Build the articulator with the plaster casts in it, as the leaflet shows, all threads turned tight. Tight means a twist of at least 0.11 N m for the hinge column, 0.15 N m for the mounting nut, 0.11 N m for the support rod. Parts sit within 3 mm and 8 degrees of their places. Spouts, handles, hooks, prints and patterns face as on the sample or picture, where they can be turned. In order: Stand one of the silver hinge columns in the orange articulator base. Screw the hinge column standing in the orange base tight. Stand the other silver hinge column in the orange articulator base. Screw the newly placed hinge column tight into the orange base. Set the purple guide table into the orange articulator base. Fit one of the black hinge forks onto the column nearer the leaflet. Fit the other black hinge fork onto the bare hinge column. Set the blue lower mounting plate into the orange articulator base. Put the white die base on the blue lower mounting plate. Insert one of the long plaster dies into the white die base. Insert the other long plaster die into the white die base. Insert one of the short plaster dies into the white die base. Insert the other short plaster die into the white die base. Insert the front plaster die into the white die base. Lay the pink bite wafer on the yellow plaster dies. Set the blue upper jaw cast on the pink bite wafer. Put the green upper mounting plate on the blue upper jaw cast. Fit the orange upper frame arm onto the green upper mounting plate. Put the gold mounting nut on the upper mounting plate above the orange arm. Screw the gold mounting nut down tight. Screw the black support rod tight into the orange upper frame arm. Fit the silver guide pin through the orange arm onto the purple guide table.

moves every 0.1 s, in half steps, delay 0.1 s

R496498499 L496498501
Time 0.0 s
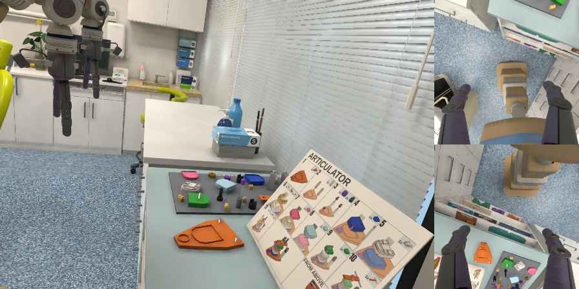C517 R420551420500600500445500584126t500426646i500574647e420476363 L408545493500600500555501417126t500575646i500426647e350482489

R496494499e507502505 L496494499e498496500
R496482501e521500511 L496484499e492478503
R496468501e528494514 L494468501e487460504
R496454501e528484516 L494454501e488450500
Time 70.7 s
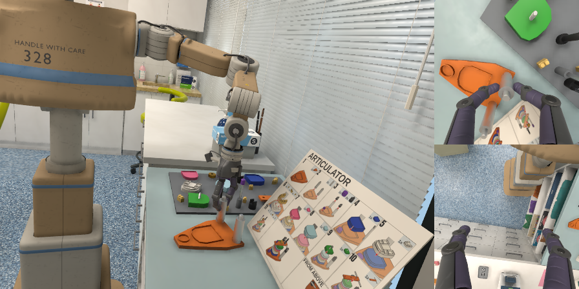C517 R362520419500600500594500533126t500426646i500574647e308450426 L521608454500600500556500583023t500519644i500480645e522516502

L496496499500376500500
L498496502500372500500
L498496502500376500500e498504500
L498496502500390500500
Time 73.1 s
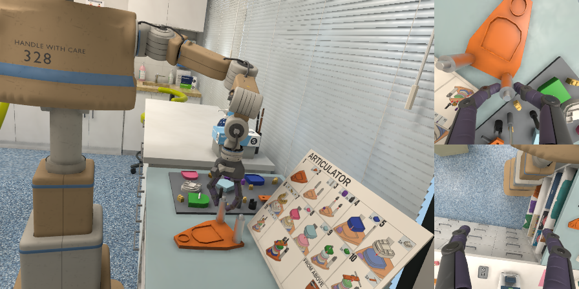C517 R362520419500600500594500533126t500426646i500574647e308450425 L521608454500600500416500554020t500519644i500483645e522519503

L497498504500602500500
L498500502500618498500t500487495i500520491
L498500502498626498500t500485494i500523490e501488492
L498498502500626500500t500484493i500526488
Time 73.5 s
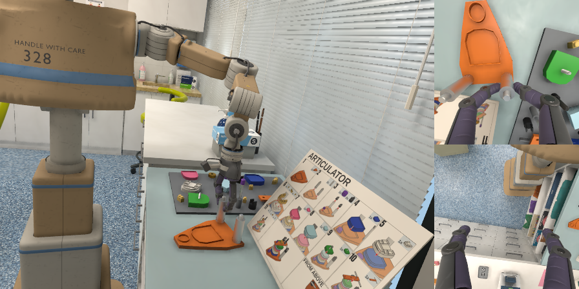C517 R362520419500600500594500533126t500426646i500574647e308450425 L521608454500600500455500589019t500519645i500483646e522518503

L500498502500626500500t500482492i500528486
L500500502500628500500t500480491i500531484
L498498502500624500500t500479491i500532483
L498498502500624500500
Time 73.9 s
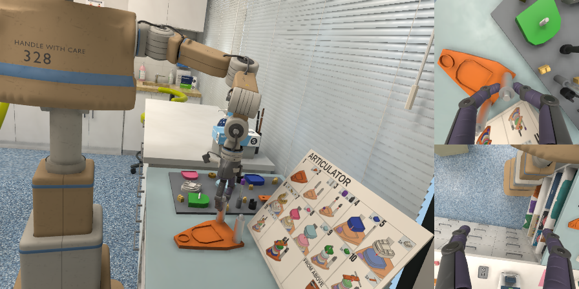C517 R362520419500600500594500533126t500426646i500574647e308450425 L521608454499600500551500586018t500518644i500483645e522516502

L500498502500626500500e499484492
L498498502498626500500
L498498502498626498500
L498498502500624498500
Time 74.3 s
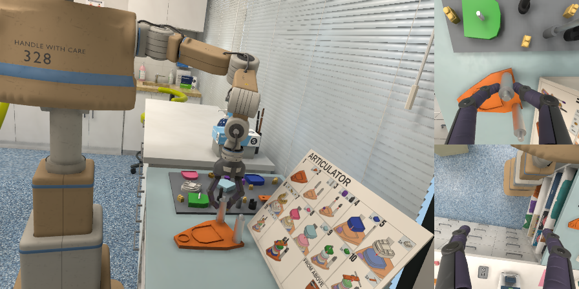C517 R362520419500600500594500533126t500426646i500574647e308451426 L521608454499600500599501514018t500518644i500483645e522513501

L498498502500626498500t500481491i500531484
L498498502500626500500
L498498502500626500500
L498498502500628500500e497484490
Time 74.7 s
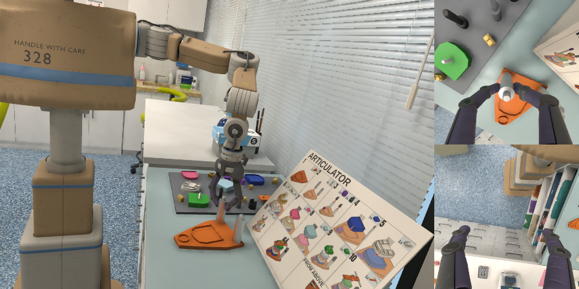C517 R362520419500600500594500533126t500426646i500574647e308450426 L521608454500600500575500433018t500518644i500483645e522512500

L498498502498626500500
L498498502498628500500
L498498502500626498500
L498498502500628498500
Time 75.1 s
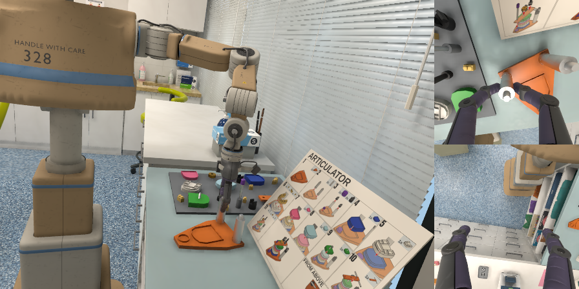C517 R362520419500600500594500533126t500426646i500574647e308450425 L521608454500600500495500400018t500518644i500483645e522509499

L498498502500628500500
L498498502500618500500e498486486
L498498502500598500500
L498498502498572500500
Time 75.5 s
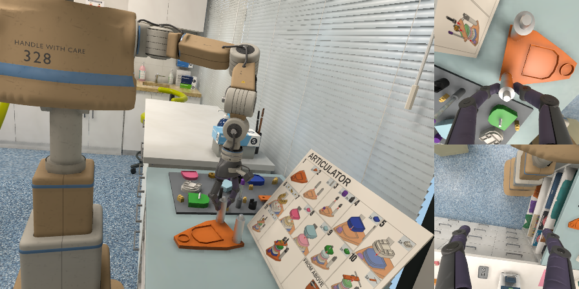C517 R362520419500600500594500533126t500426646i500574647e308451426 L521608454500600500421500439018t500518644i500483645e522506498

L498498502500536500500
Lt500482492i500529486
L498498502500500500500t500483493i500528487
Lt500482492i500529486
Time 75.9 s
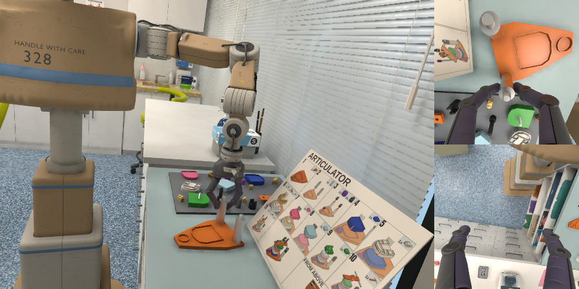C517 R362520419500600500594500533126t500426646i500574647e308451426 L521608454500600500405500468018t500518644i500483645e522505497

Lt500490496i500517493
Lt500499500i500502500
Lt500502500i500498500
Lt500502500i500497500
hold
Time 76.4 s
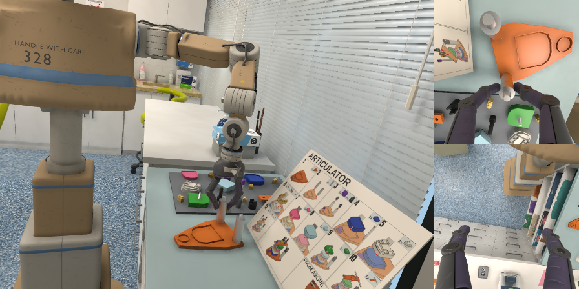C517 R362520419500600500594500533126t500426646i500574647e308451426 L521608454500600500405500467021t500520645i500482646e522505498

hold
L498496502500486500500
L498496502500458500500
L498496502500426500500
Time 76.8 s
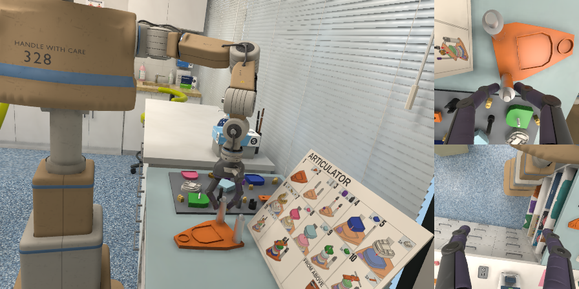C517 R362520419500600500594500533126t500426646i500574647e308451426 L521608454500600500407500464025t500521645i500480645e522505498

L498498502500398500500
L496498501500384500500
L498496502500376500500
L498496502500374500500e499506496
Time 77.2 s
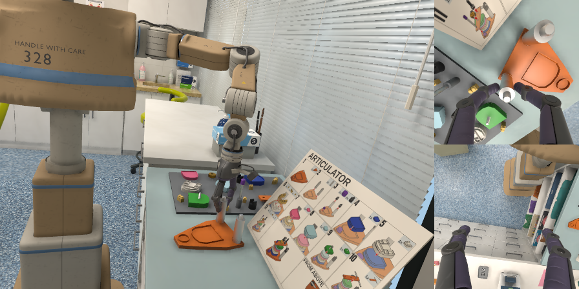C517 R362520419500600500594500533126t500426646i500574647e308451426 L521609454500600500457500410025t500521645i500480646e522508499

L496496501500374500500t500499500i500499500
L496496499500372500500
L498498502500374500500
L498496502500374500500t500501500
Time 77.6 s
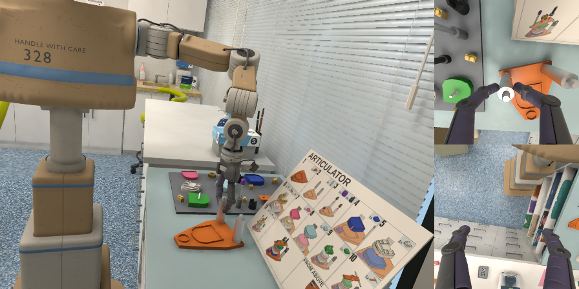C517 R362520419500600500594500533126t500426646i500574647e308450425 L521609454500600500543500410025t500520645i500479646e522510500

L498496502500376500500i500499500
L498496502500372500500t500502501i500499501
L498496502502372500500t500502501i500499501
L496496501502374500500t500502501i500499501
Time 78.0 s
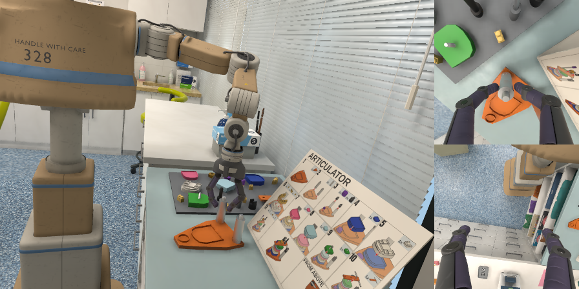C517 R362520419500600500594500533126t500426646i500574647e308450425 L521608454500600500597500476027t500522645i500478646e522513501

L496496501500376500500i500499500e499508496
L496496501498374500500t500501500i500499500
L498496502500376500500
L498496502500374500500
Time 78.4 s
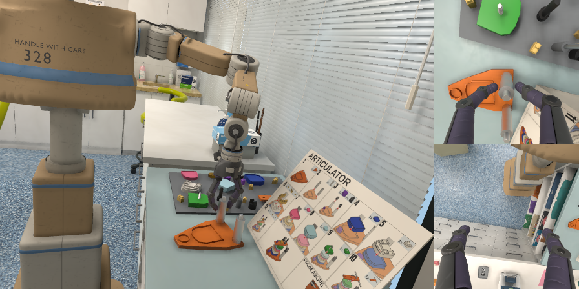C517 R362520419500600500594500533126t500426646i500574647e308450425 L521608454500600500580500560030t500523646i500477646e522515502

L498496502500374500500
L496496501500372500500
L498498502500374500500e498506498
L498498502500376500500
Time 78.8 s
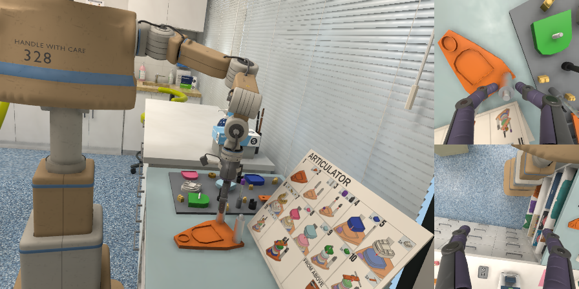C517 R362520419500600500594500533126t500426646i500574647e308450425 L521608454500600500504500600030t500524646i500477646e522517502

L498496502500372500500
L496496501500382500500
L496496501498404500500
L498496502498430500500
